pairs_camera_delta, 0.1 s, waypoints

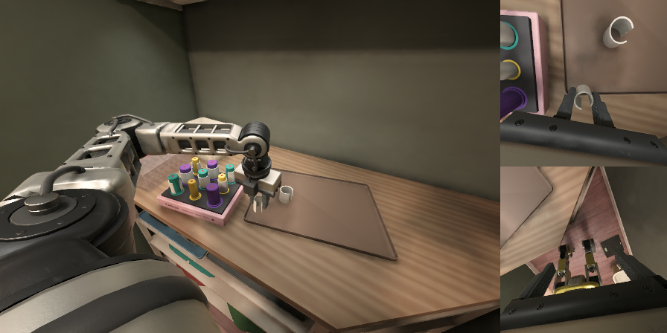R 283 124 111, 0 83 56, 72 39 -58, 110. L 26 101 484, 8 75 66, 86 29 -43, 30. Base. Head 44 34. Camera 435, 0 -83 -56

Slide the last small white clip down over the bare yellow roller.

R: position x=+0 y=+0 z=+0 | L: position x=-20 y=-50 z=-33 rotation rx=-0.6 ry=+0.1 rz=+0.8 grip=-3 | base forward=+0 left=+0 turn_left=+0.0 | head pan=-0.5 tilt=+0.2
